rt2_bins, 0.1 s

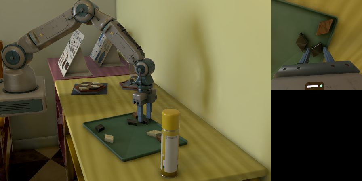R 583 -294 28, 1 -1 -100, 82 57 0, 45. Base. Camera 182 -1650 592, 24 92 -30, 97 -26 0

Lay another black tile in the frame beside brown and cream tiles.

0 128 128 128 128 128 128 242 128 128 128
